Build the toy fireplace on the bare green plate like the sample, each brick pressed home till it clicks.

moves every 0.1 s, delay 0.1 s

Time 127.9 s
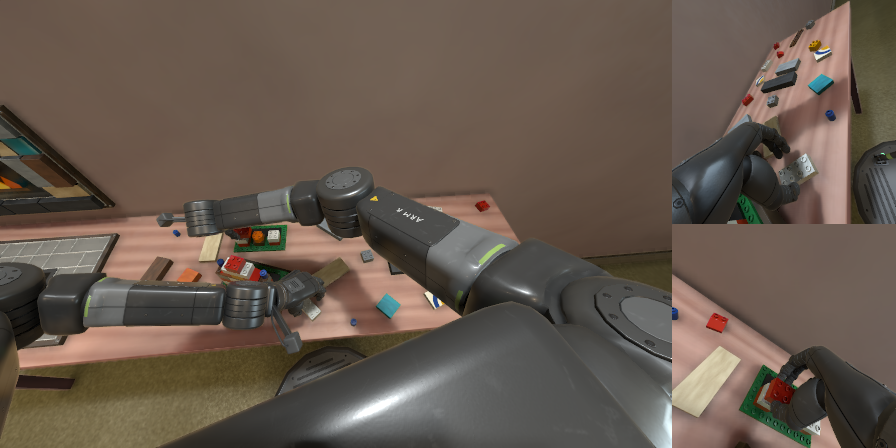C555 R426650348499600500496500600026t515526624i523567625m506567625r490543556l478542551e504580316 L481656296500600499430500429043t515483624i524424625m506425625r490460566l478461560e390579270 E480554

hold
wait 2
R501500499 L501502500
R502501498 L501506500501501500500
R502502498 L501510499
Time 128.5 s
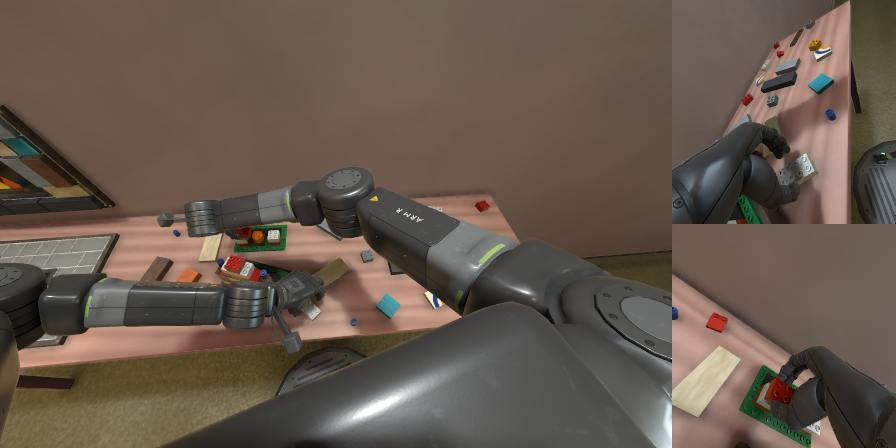C555 R426650348499600500496500600026t515526624i523567625m506567625r490543556l478542551e504581316 L481657297500600500429500429043t515483624i524424625m506425625r490460566l478461560e390580270 E480554

R502502499 L500512499t500497500i500502500m500502500
R501503499 L500511499500500501500t500495500i500505500m500504500
R501504499 L501509499t500495500m500504500
R501506500 L502505500t500495500i500505500m500504500
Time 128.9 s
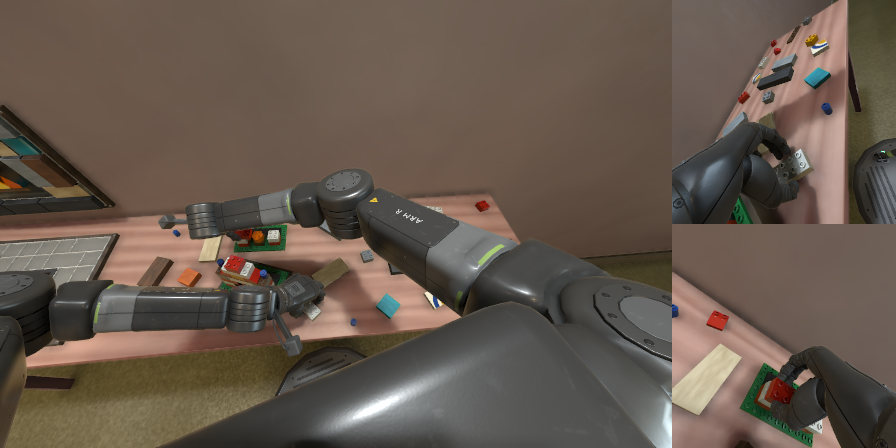C555 R426651348499600500496500600026t514526624i523567625m506567625r490543556l478542551e504581316 L480662296500600500429500430037t515479624i524428625m506428625r490460566l478461560e391583269 E480554

R501509500 L501502500t500496500i500505500m500504500
R501511499 Lt500496500i500505500m500504500
R502511499t503520494i500491497m500491497 Lt500501500i500501500m500504500
R502509499 Lt501496499i500502500m500501500
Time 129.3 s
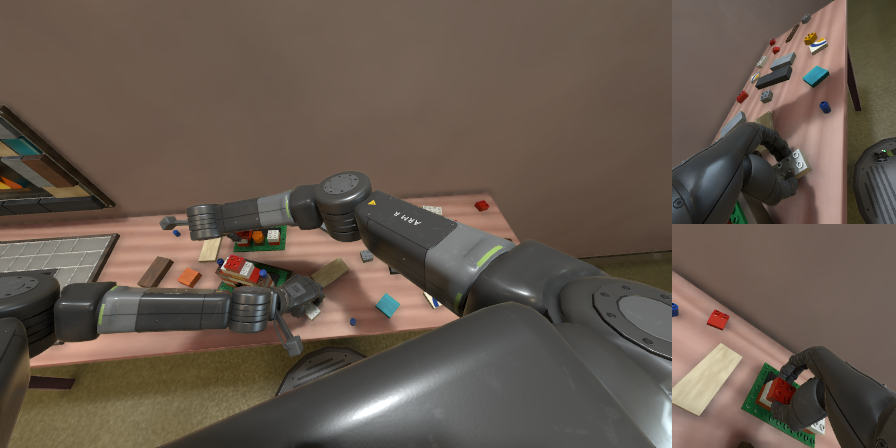C555 R426653349499600501496499600026t514525624i523566625m506566624r490543556l478542551e503582315 L480663297500600500429500430029t515476625i524432626m506432625r490460566l478461560e391584269 E480554

Lt501487497i499505499m500504499r500499498l501499498
Lt502479494i499509497m500507497r500500497
Lt502478494i499510497m499509497r500500497l501499497
Li499512497m499510496r500500497
